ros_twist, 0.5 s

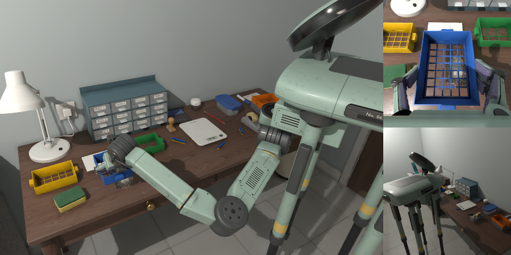R 697 353 94, 59 -26 -76, -41 -91 0, 105. Base. Camera 22 849 770, 47 -71 -53, -82 -57 3

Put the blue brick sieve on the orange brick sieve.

twist: {linear: {x: -0.022, y: -0.099, z: 0.085}, angular: {x: 0.00, y: 0.00, z: -0.08}}
gripper: {position: 0.097}
cmd_vel: {linear: {x: 0.000, y: 0.000}, angular: {z: 0.000}}
